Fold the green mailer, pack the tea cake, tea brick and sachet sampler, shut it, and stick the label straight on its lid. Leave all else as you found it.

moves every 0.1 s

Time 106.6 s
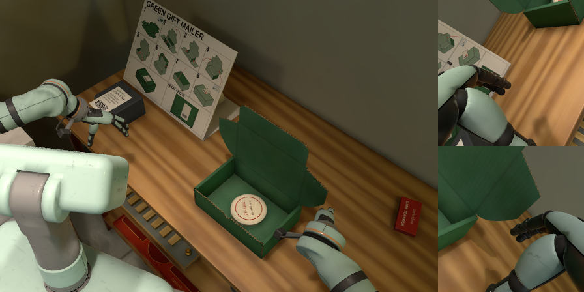C550 R554729372495598517557489582081t512491604i518589604m504589606e568688275 L421727447500600500407500462081t513511603i518411604m504410605e337688402

R555503506505533504500
R555503520505533504500
R555503527505532503500
R555503529505532503500
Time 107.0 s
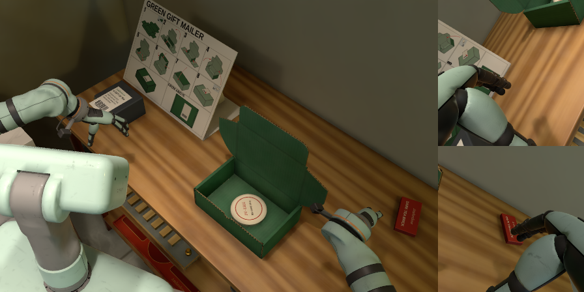C550 R579731379499597526589489544081t512489603i518589604m504590606e568696283 L422727447500600500407500462081t513511603i518411604m504410605e337688402

R554502529506533503500
R553502529506533503500
R554502529506533503500
R553503529506532503500
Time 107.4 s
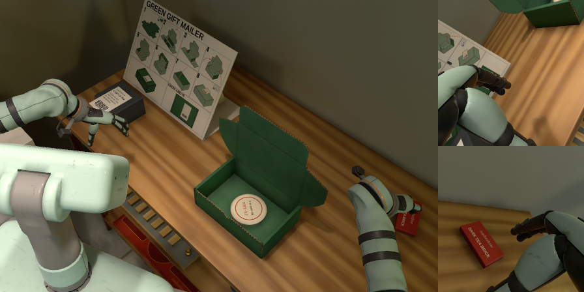C550 R604733391507594532600494495081t512489603i518589604m504590605e567704305 L421727447500600500407500462081t513511603i518411604m504410605e337688402

R549507527505530503500
R542511524504526502500
R526521516503517500500
R512529507502509499500
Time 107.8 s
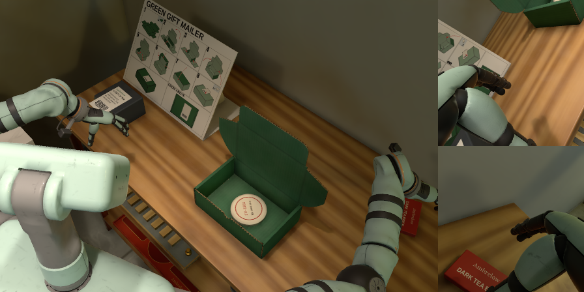C550 R623739401514593533592500460081t512489603i518589604m504590606e561702329 L422727447500600500407500462081t513511603i518411604m504410605e337688402

R504523501501504499500
R500512500
R499505500
hold
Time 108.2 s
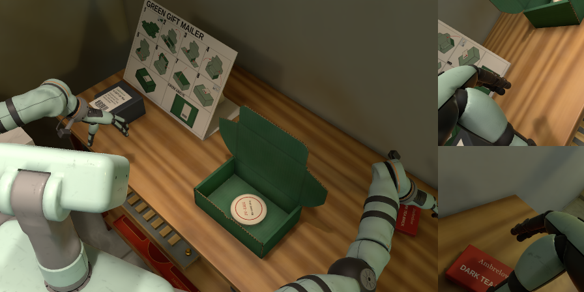C550 R624747402516593533590500457081t512489603i518589604m504590606e558703332 L421727447500600500407500462081t513511603i518411604m504410605e337688402

R499499499
hold
hold
hold
hold
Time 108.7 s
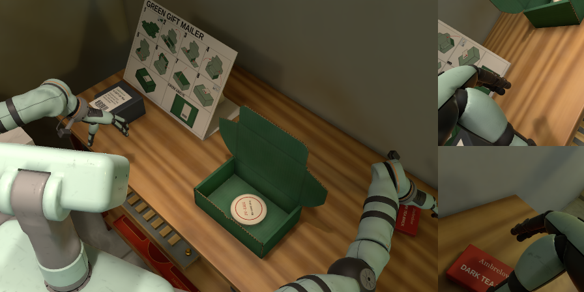C550 R624747402516593533590500457081t512489603i518589604m504590606e558704332 L421727447500600500407500462081t513511603i518411604m504410605e337688402

R499497498
hold
hold
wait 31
R500512500
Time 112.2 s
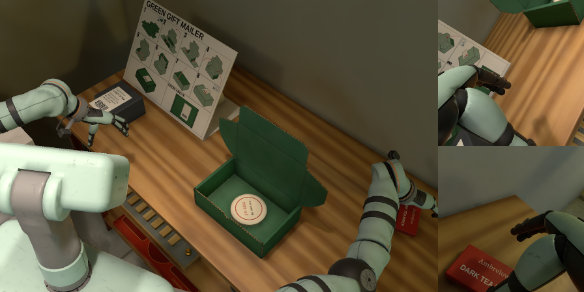C550 R624747402516593533590500457081t512489603i518589604m504590606e559704332 L421727447500600500407500462081t513511603i518411604m504410605e337688402

R500526500
R499526500
R499521499
R499514498
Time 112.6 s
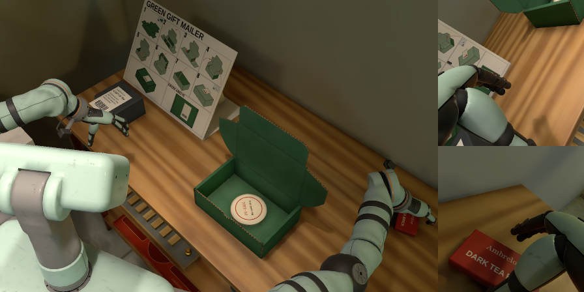C550 R624758402516593533590500457081t512489603i518589604m504590606e555706335 L421727447500600500407500462081t513511603i518411604m504410605e337688402

R499507498
R499502498
hold
hold
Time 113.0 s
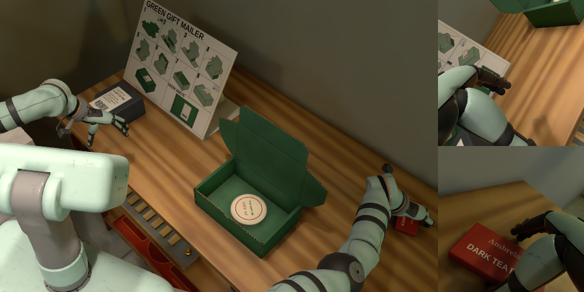C550 R624760402516593533590500457081t512489603i518589604m504590605e555706336 L421727447500600500407500462081t513511603i518411604m504410605e337688402

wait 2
Rm499499500
Rt500508502i500495501m499496500
Rt500513501i500489501m500491500
Rt500516501i500486501m500488500
Rt500512500i500488500m500488500
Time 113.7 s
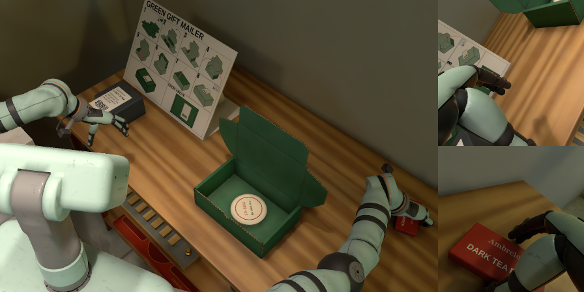C550 R624760402516593533590500457067t513501605i518578606m504584605e555706336 L421727447500600500407500462081t513511603i518411604m504410605e337688402

Rt500511500i500489500m500488500
Rt500506500i500496500m500488500
Rt500506500m500499500
Rt501518498i500490499m500499500
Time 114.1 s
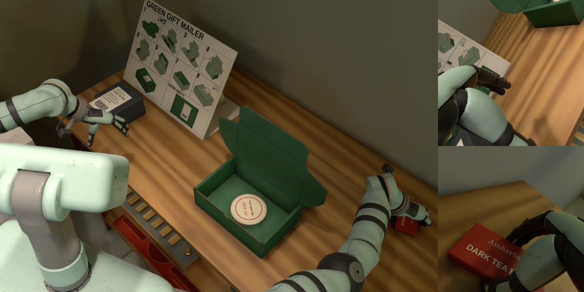C550 R624760402516593533590500457052t512508605i518572606m504573605e555706336 L421727447500600500407500462081t513511603i518411604m504410605e337688402

Rt502529494i499482498m500497500
Rt503532492i499478497m500493499
Rt503532492i499476496m500490499
Ri499475496
Rt503530492i500476496
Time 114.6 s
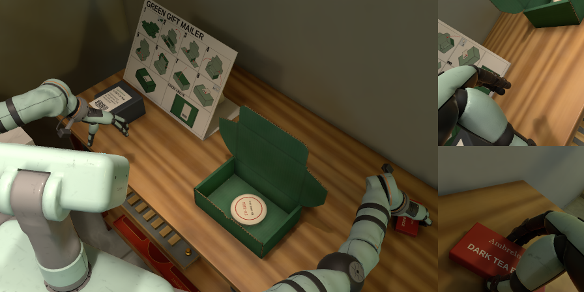C550 R624760402516593533590500457049t512511605i518572605m504573605e555706336 L421727447500600500407500462081t513511603i518411604m504410605e337688402

Rt503528493i500479497m500492499
Rt503525494i500481497m500493499
R499496499t503522495i499483498m499494499
R499485499t503521496i499484498
R499470499t502520497i499485499m499495500
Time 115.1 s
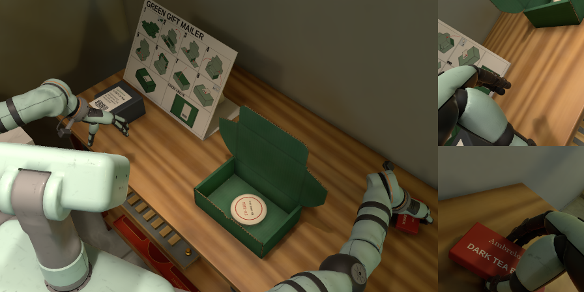C550 R624756402516593533590500457050t513510604i518572605m503573605e555706335 L422727447500600500407500462081t513511603i518411604m504410605e337688402

R498453498m500496500e512488489
R495444497501499500500t502519497e514486488
R483452495500494500500e512495482
R469465493500490500500t502522496i500483498m500495499e510504475
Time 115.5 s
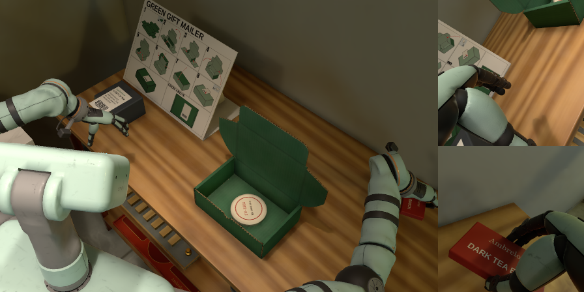C550 R619736401515593535592499462050t513510604i518572605m503573605e561703327 L421727447500600500407500462081t513511603i518411604m504410605e337688402

R455481491500486501500t502524495i500481497m500494499e508512469
R444492489500482501500t502525495i499480497m500493499e505515467
R439497488499480501500e503514468
R438498488499479501500i499481498m500494500
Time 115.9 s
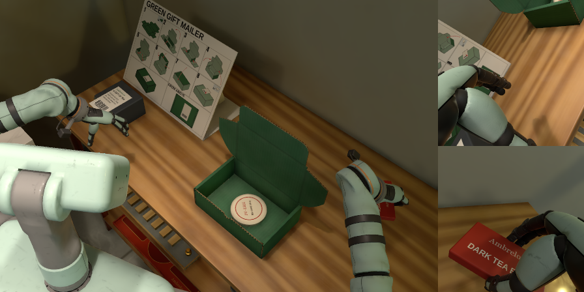C550 R594733398506593537599499488049t513510604i517572605m503573605e563708312 L421727447500600500407500462081t513511603i518411604m504410605e337688402

R438499489500479501500t502524495i500482498
R437498490500480501500
R437500491499480502500t501523496m500495499
R437501493499479502500i500483498
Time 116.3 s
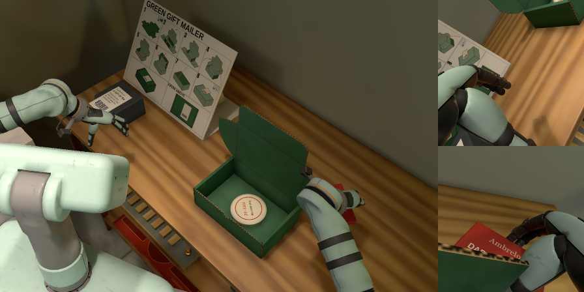C550 R566732394494593537598499518050t512510604i518572605m503573605e563713304 L421727447500600500407500462081t513511603i518411604m504410605e337688402

R437501496500479501500t501522496
R437501499500480501500e495507507
R439501507499480501500
R441501516499479501500
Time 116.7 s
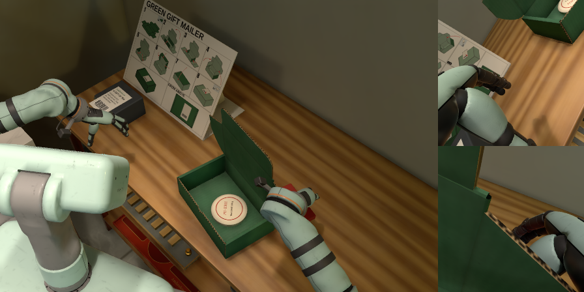C550 R540733396483593533588499547050t512510604i518572605m503573605e560716307 L421727447500600500407500462081t513511603i518411604m504410605e337688402

R442501524500479501500
R445503528500481501500
R455510524500484501500t504521496
R468521517501488500500
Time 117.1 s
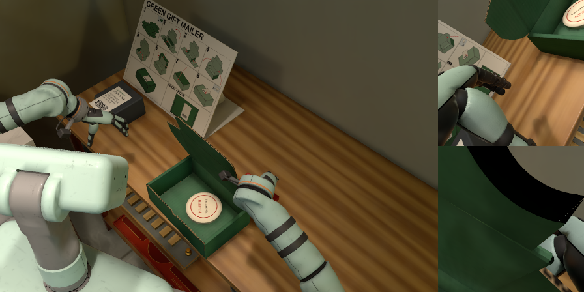C550 R519735408475593526573500568049t512512604i518573605m504574605e554720321 L421727447500600500407500462081t513511603i518411604m504410605e337688402

R482536509t502521497i499485499
R492553504501498501500t502518497
R502499504501500500500i499482499
hold
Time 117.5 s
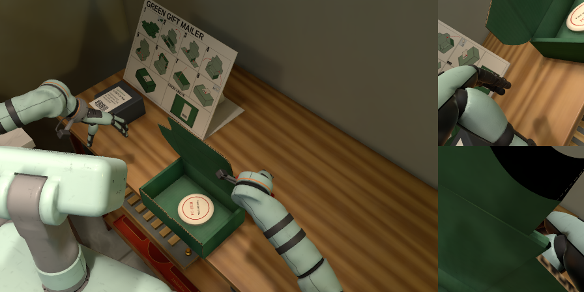C550 R518735409473593523570503571050t513512605i518574605m503575605e553720324 L421727447500600500407500462081t513511603i518411604m504410605e337688402

Ri500484499m500493500
hold
hold
Rt502523495i500483499
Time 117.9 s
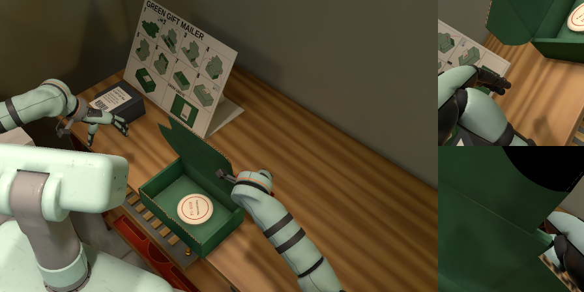C550 R517735409473593524570502571050t513512605i518574605m503575605e553720324 L421727447500600500407500462081t513511603i518411604m504410605e337688402

Rt502525494i499482498m500492499
R502499499i499481498 L502499498500499500500
R508498496t502526493 L507500492500492500500
R515497492t502524494 L512501486500486501500
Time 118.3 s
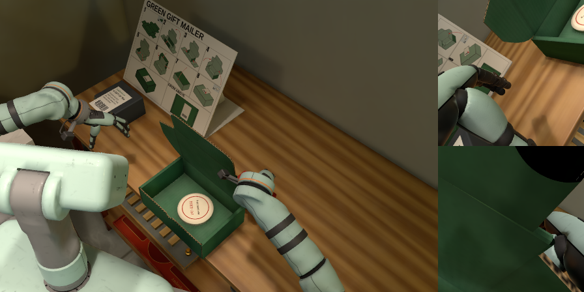C550 R519735408473593524571502571049t513512605i517574605m503575605e553720322 L423727445500600500411500455081t513511603i518411604m504410605e337688402

R519497489 L515501482500483501500
R521497487 L516501481500483500500
R526497481t502523495i500482498m500493499 L516502482500483500500
R531496475 L516502483500482500500
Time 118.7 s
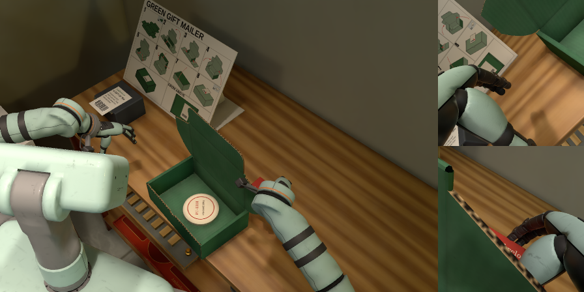C550 R530734401473593525571501571049t513512604i517574605m503574605e558717313 L430729438499600500426499433081t513511603i518411604m504410605e340689404

R533496471t502522496i500483499 L516502482500482500500
R534497470t502521496i500484499m500494500 L515502482500483500500
R534497470t502520496i500485499 L515501483500483500500
R535497471 L515501483500482500500
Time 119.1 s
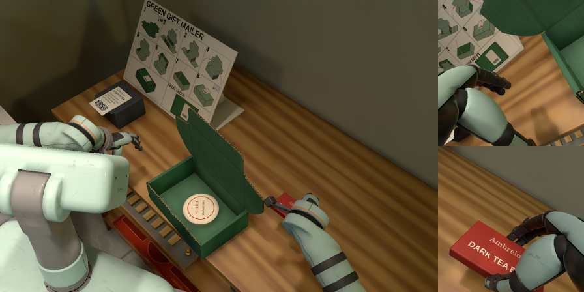C550 R545733388473593526570501571050t514512605i518574605m503574605e564710293 L436730430500600500447500416081t513511603i518411604m504410605e348693410

R540497473 L515502483500482500500
R547497476t502522495i499484499m500494499 L515502483500482500500
R553498479 L515502483500482500500
R556499481 L514502483500483500500
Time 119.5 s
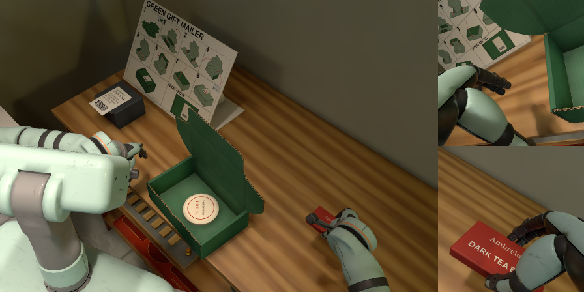C550 R566733377473593525570501571049t514512604i517574605m503574605e565701276 L443732423500600500471500404081t513511603i518411604m504410605e362696416

R552499483e498491483 L511501487500487500500e530502510
R543498486e498496490 L508500491500491500500e522501506
R524498491 L503500495500495500500
R506498497 L500499498500498500500
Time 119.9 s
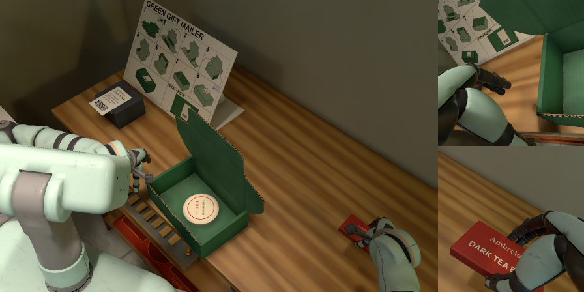C550 R582733372473593525570501571049t514512604i517574605m503574605e565697271 L446732419500600500483500401081t513511603i518411604m504410605e371696419

L498499499
hold
hold
R499498499
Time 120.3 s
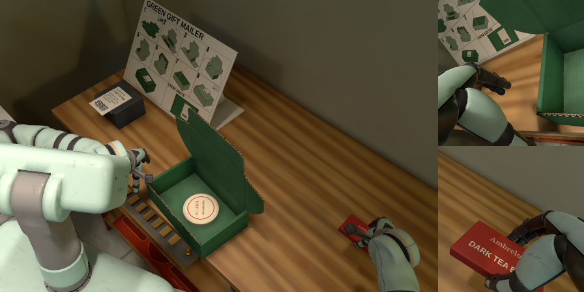C550 R582733372474593525571501571049t514512604i517574605m503574605e565697271 L446732419500600500483500401081t513511603i518411604m504410605e371696419

L505505501500497500500
L515516504500492500500
L517526505500492500500
L510532503501495500500
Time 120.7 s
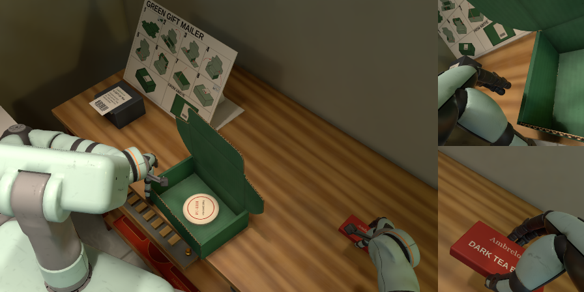C550 R582733372474593525571501571049t514512604i517574605m503574605e565697271 L452741421499600500492500400081t513511603i518411604m504410605e378700419

L503535500
L500535499
L502527498
L508514498
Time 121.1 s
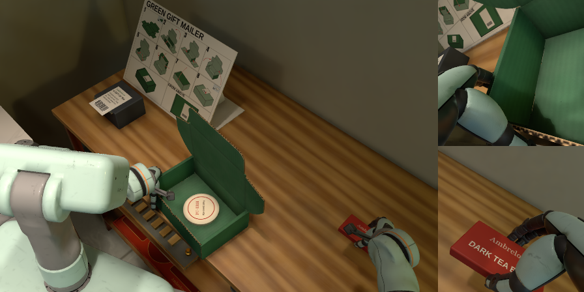C550 R581733372474593525571501571049t514512604i517574605m503574605e565697271 L454754421499600500493500400081t512511603i518411604m504410605e379710415

L514506499
L517501501500499499500
L519499502500497499500
L522499504500496500500t500499500
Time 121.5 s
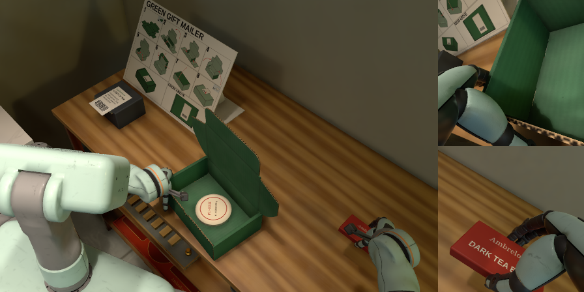C550 R582733372474593525571501571049t514512604i517574605m503574605e565697271 L462755421500600500496500400081t512511603i518411604m504410605e387712415

L526498505500496500500
Rt501522496 L529498505500495500500
L531498506501494500500t501500500
L532498506501494499500
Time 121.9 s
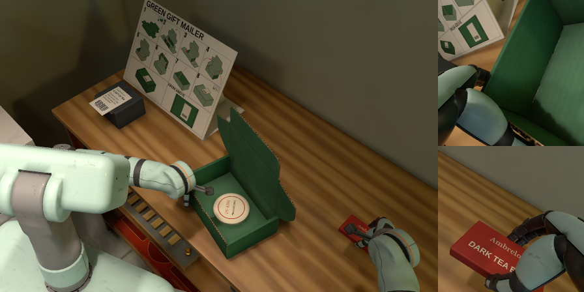C550 R582733372474593525571501571050t514512604i517574605m503574605e565697271 L476755424499600500505500400081t513510603i518411604m504410605e401712413

L532498506501494499500
L531498506501495499500
L528498506500495499500
L521498504500496499500
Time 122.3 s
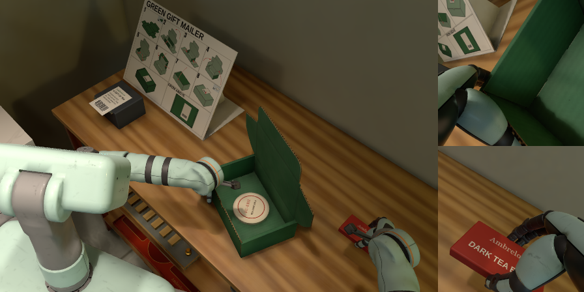C550 R582733372474593525571501571050t514512605i517574605m503574605e565697271 L490755426499600499513499401081t513510603i518411604m504410605e416711410

L516498503501497499500
L514498503501498499500
L505496501
L490494498
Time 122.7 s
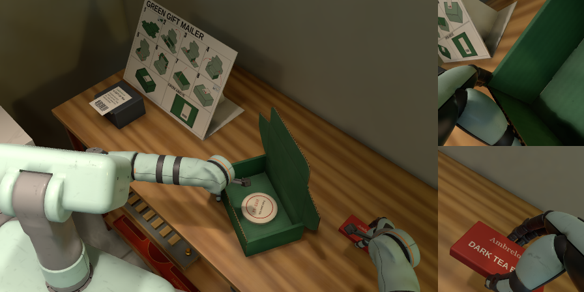C550 R582733372473593525571501571050t514512605i517574605m503574605e565697271 L494755427500600500515500401081t513510603i518411604m504410605e422709408

L481484499500503500500
L481468501500509500500t499500500
L483458503500513500500
L484456505500516500500
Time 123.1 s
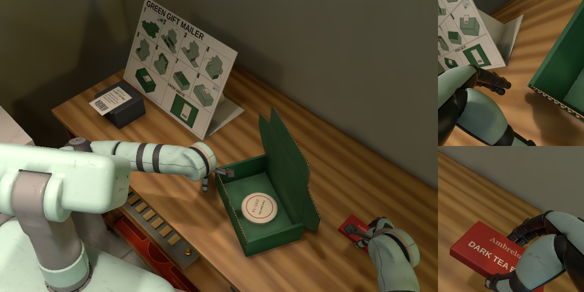C550 R581733372474593525571501571050t514512605i517574605m503574605e565697271 L486741428501600500501500400081t513510603i518411604m504410605e413706413

L486465507500521501500
L486479510500526501500
L486489512499529500500
L486495513499531500500
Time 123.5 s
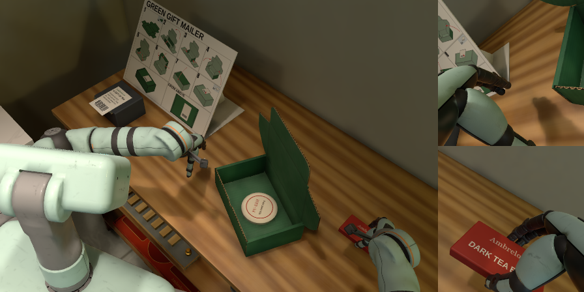C550 R582733372473593525571501571050t514512605i517574605m503574605e565697271 L481733433499600500461500408081t512510603i518411604m504410605e400703418

L487498514500532499500
L487499514500533499500
L487498514500533499500
L487498514500532499500
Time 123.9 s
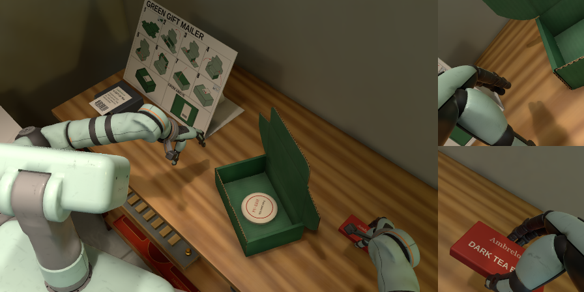C550 R582733372473593525571501571050t514512605i517574605m503574605e565697271 L476733439499600501422500438081t512510603i518411604m504410605e385702419

L487499514499532499500
L487499514499533499500
L489498512500527499500
L493498506500516500500
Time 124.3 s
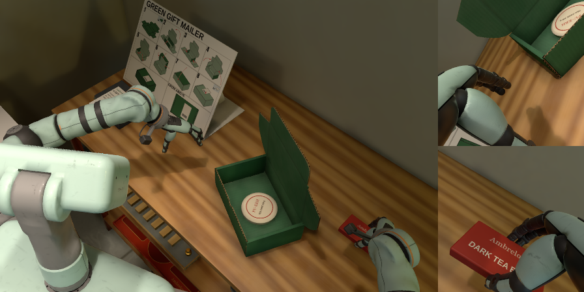C550 R582733372474593525571501571050t514512605i517574605m503574605e565697271 L472733445500600500403500476081t512510603i518411604m504410605e379701419

L496498502500508500500
hold
L498499500
hold
hold
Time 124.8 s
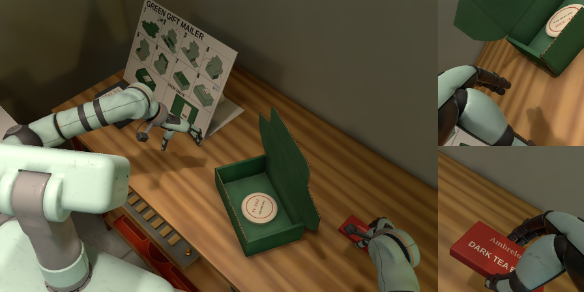C550 R582733372474593525571501571050t514512605i517574605m503574605e565697271 L471733446500600500402500481081t512510603i518411604m504410605e379700419

hold
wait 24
Rt500523495
hold
L500499499
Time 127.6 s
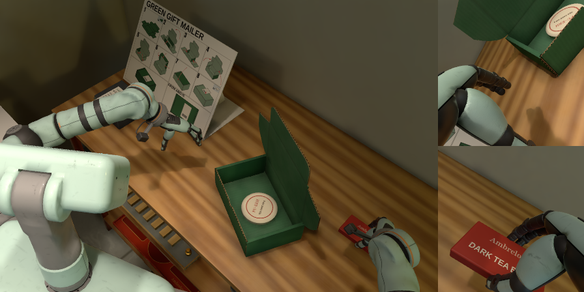C550 R582733372474593525571501571050t512512604i517574605m503575605e565697271 L471733446500600500402500481081t512510603i518411604m504410605e379700419

L514499496500506500500
L532500492500512500500
L542500489500515500500
L543500489501516500500
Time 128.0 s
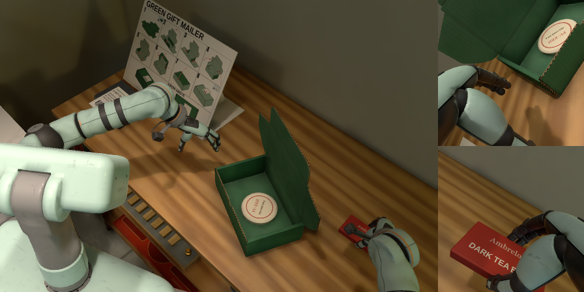C550 R582733372474593525571501571050t512512604i517574605m503575605e565697271 L486734442499600500400499499081t512510603i518411604m504410605e392701420

Rt503523496i500483499m501493499 L543500489501516499500
L542500489500515499500
L541500490500515499500
Rt503522496m500493499 L539501491501514499500
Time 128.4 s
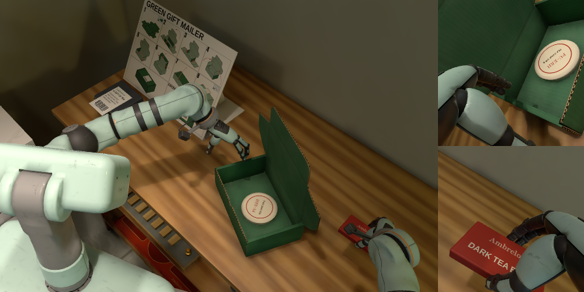C550 R582733372474593525571501571050t513512605i518574605m504574605e565697271 L505735437500600499403500522081t512510603i518411604m504410605e413698417

L526510493501510499500
Rt502524495 L510520495
L501525498501501500500
L498526500
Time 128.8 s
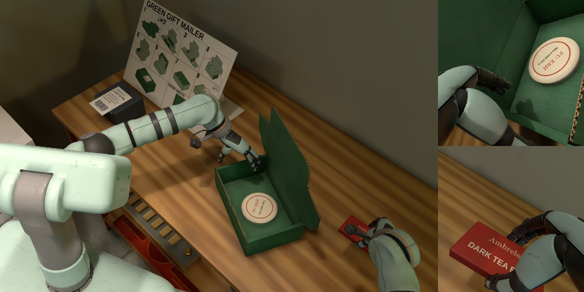C550 R582733372474593525571501571049t513512605i518573605m504574605e565697271 L510744436500600500404500529081t512510603i518411604m504410605e423700412

L499518499500492499500
L499505499500482499500
L496499502501480500500
L492498505500481500500
